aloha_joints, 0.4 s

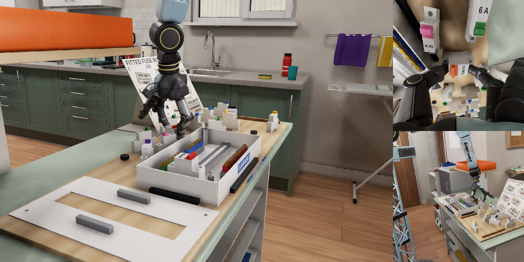R joints 34 78 1 89 -50 17 63, 588 -405 78, -7 -19 -98, 68 -73 10, 40, tips 0 -33 175, 30 122 160, 0 31 178, -30 124 158. Torso joints 960. Camera 584 564 352, -7 -96 -29, -100 7 2
[0.591, 1.353, 0.026, 1.545, -0.878, 0.295, 1.094, 0.27, 0.000, -0.033, 0.175, 0.030, 0.122, 0.160, 0.000, 0.031, 0.178, -0.030, 0.124, 0.158, 0.960]

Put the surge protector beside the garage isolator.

[0.588, 1.354, 0.022, 1.546, -0.878, 0.290, 1.098, 0.15, 0.000, -0.005, 0.165, 0.030, 0.111, 0.168, 0.000, -0.011, 0.160, -0.030, 0.110, 0.168, 0.960]
